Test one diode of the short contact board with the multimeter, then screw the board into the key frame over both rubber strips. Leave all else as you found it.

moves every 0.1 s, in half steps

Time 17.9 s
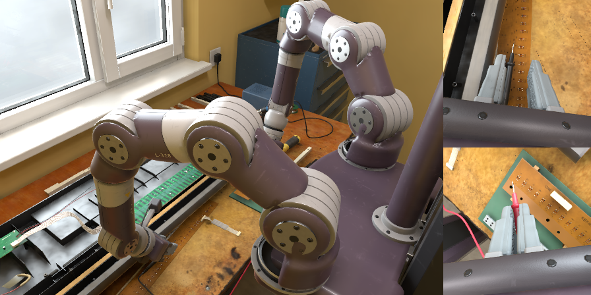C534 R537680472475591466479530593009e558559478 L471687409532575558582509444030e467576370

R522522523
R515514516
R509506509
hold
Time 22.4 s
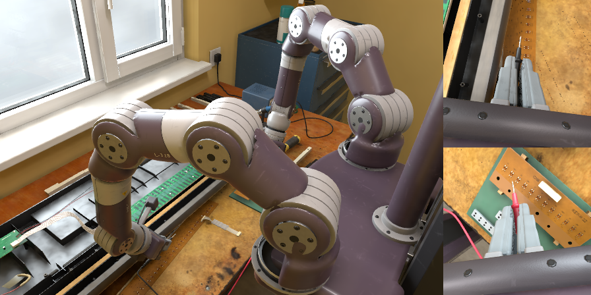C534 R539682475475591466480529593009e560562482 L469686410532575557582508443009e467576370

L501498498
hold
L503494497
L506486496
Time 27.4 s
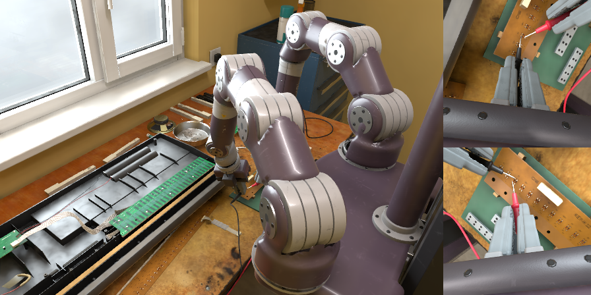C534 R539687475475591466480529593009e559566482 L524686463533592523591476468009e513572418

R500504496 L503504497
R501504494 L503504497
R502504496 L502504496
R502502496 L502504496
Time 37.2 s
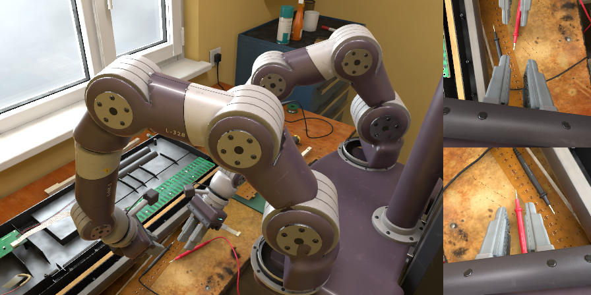C534 R483684408447576461440499580023e532573428 L468665390535584542554518418021e472553359

R540440543515468500500 L498478481494542522500
R557450563522452499500 L496478480494542522500
R568458577525444498500 L496478480493540519500
R573462582527440499500 L496478480493538519500
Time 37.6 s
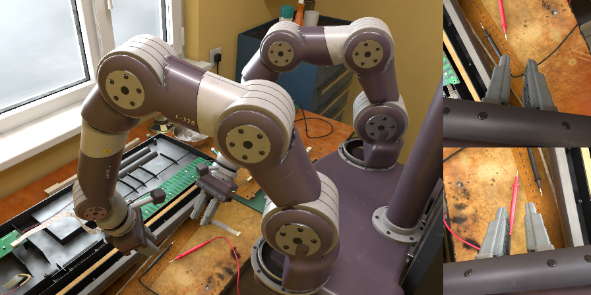C534 R493673420459581459419489558023e537560437 L467660386532590528525521405021e477546361

R573464582527440499500 L495478482493538519500
R572466579526442496500 L495478482493538519500
R570466578526444496500 L496478480493540519500
R569468580527444499500 L494478480494540522500
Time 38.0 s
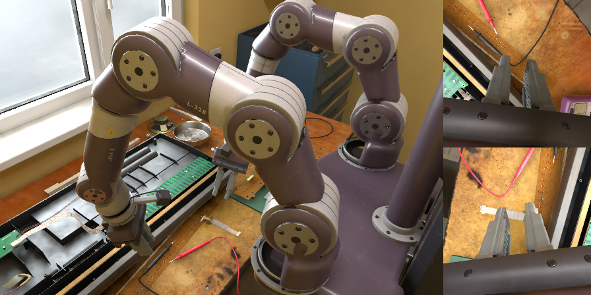C534 R507666437476589461403482518023e543549447 L465656382525595516495518402021e482541362

R570466583527442499500 L494476480494540522500
R573464586529440498500 L493476481493540521500
R574462589530438496500 L493476481493540521500
R573462591530438496500 L492476483493538519500
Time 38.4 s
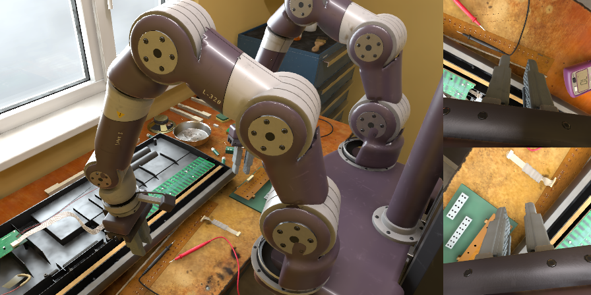C534 R522658454489596473405482474023e552540451 L463652378513599506465511407021e488535362

R570464587528440497500 L492478483494536517500
R567466584528442497500 L494480484494534517500
R563466579528446497500 L495484487496526514500
R558468575526450496500 L495488491498518510500
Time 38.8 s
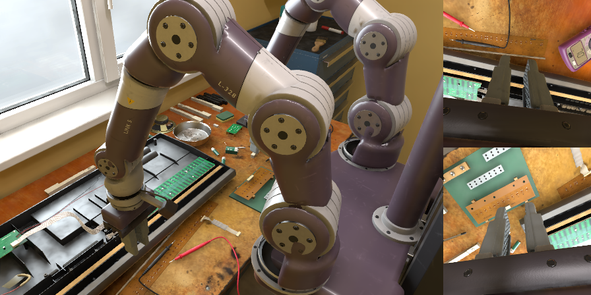C534 R535651472497599489424491436023e561534452 L462648375502600501443502418021e494531361

R547474561521460497500 L498494495497510505500
R531482543514472498500 L501496498499504502500
R517490521508484497500
R507494508
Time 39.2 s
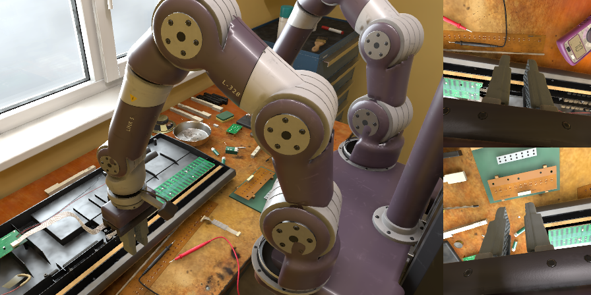C534 R542647481500600499440499420023e565531452 L462647374500600500439500420021e495530360

L501500498
hold
hold
hold
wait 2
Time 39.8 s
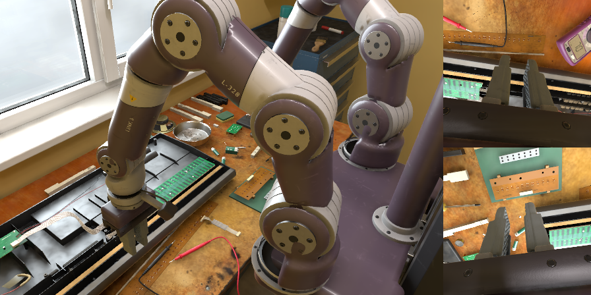C534 R543647482500600500440500420023e565531452 L461647374500600500440500420021e495531361

hold
L502498496 B500502497
B501510487
B501521472
R498498495 B502531457
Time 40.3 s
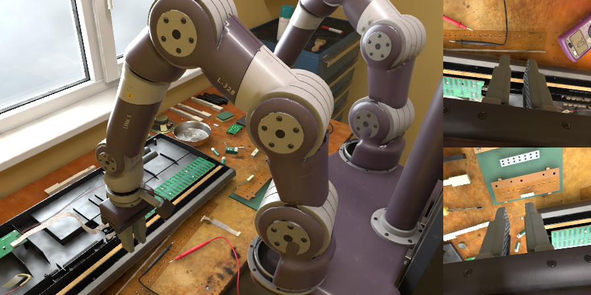C534 R545647480500600499437500422023e566531449 L460647376500600500436500423021e491530360

B504540445
B505548435
L498500499 B506552428
B506554425
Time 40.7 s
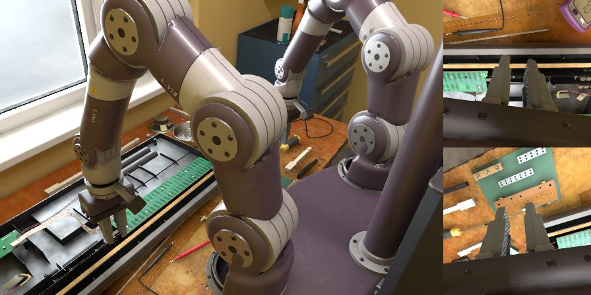C534 R550647470500600500424500435023e566531436 L448647382500600500424500435021e477531362

B506554425
B506552428
B505547435
B504540445
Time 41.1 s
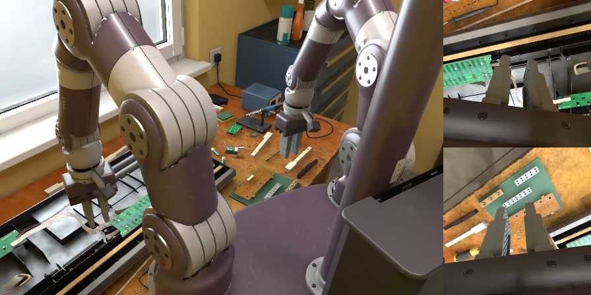C534 R555647457500600500412500452023e564531421 L437647393500600500412500452021e461530367

B503530458
B502521471
B500509487
hold
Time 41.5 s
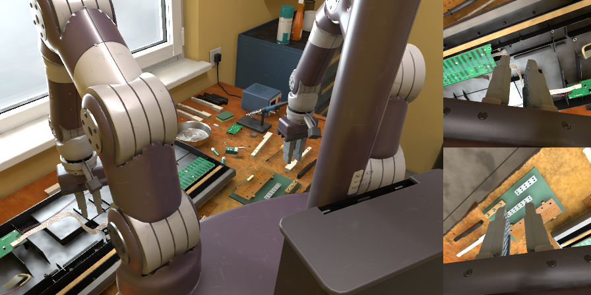C534 R556647452501600500408500460023e562531415 L432647398500600500408500461021e455530370

hold
hold
hold
hold
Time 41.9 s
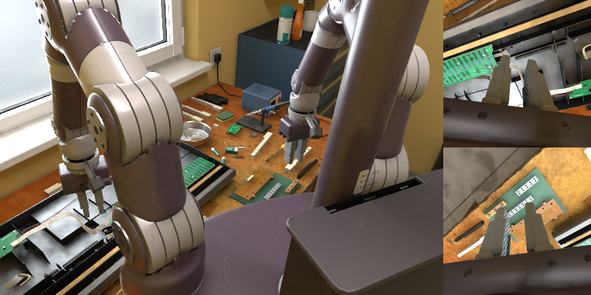C534 R557647452500600500408500460023e562531415 L433647398500600500408500460021e455531370

L482502496502498501500
L463504494503494503500
L433508491506488505500
L409512491510484507500
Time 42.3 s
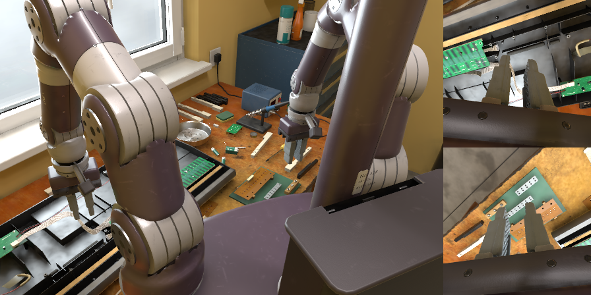C534 R557647452500600500408500460023e562531415 L425648398498600503410500456021e451532370

L397514490511482509500
L394514491511482509500
L392514490510482511500
L389514488510480511500
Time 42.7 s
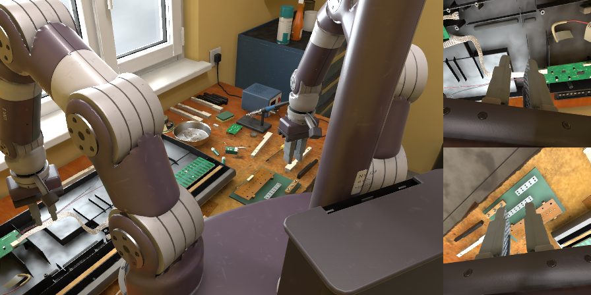C534 R557647452500600500408500460023e562531415 L404651396492599510416499445021e440538367

L384514489510480511500
L384516489510480511500
L388514490510480511500
L392512490510480511500
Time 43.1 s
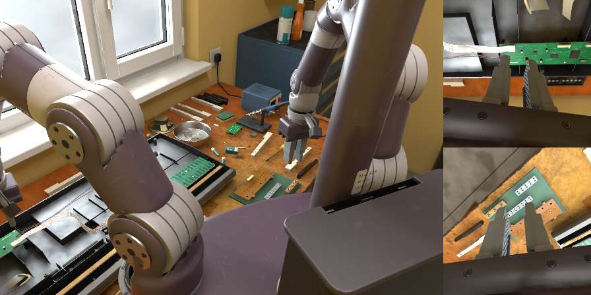C534 R556647452500600500408500460023e562531415 L380655394484598515425498434021e428546365

L392514490510480511500
L389514488510480511500
L386514489511480509500
L390516491511482509500
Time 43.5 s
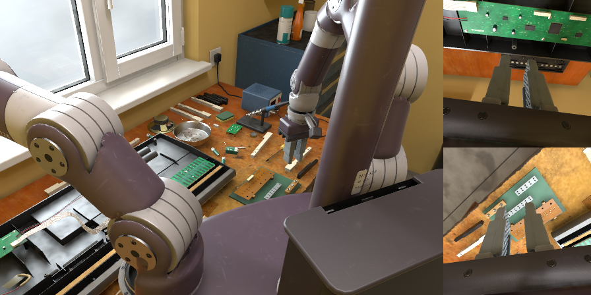C534 R557647452500600500408500460023e562531415 L356658392477595519435499424021e418557362

L405524492510484511500
L424532494507488510500
L447542500504494506500
L466552502
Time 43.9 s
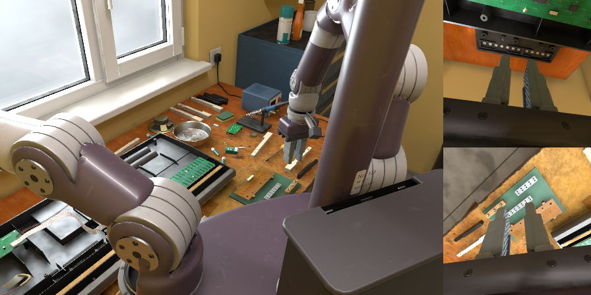C534 R556647452500600500408500460023e562531415 L340665391471593521442500419021e410571361

L477554503
L483550503
L488538503
L492524503
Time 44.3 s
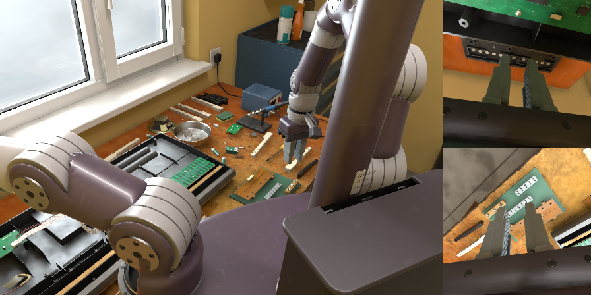C534 R556647452500600500408500460023e562531415 L335676391470593522442500419021e407584361

L497510501
hold
L502498501
hold
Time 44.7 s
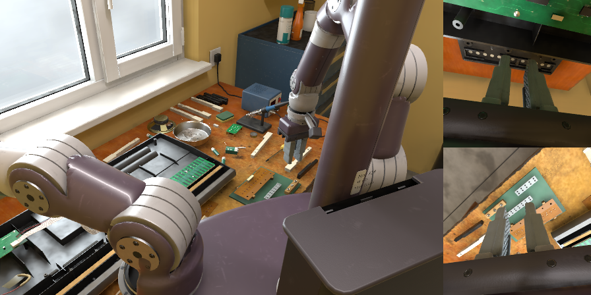C534 R556647452500600500408500460023e562531415 L334678391470593522442500419021e407586361

hold
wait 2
L504496500
hold
hold
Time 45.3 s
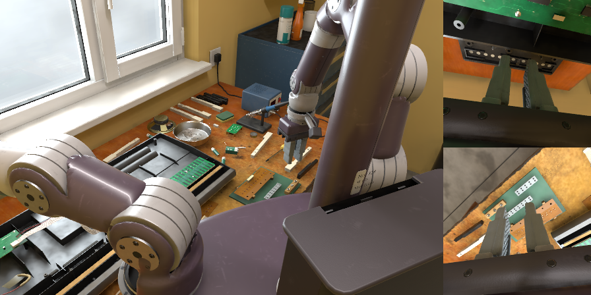C534 R556647452500600500408500460023e562531415 L335678392470593522442500419021e407586361

L502496501
hold
hold
L498502504502500501500
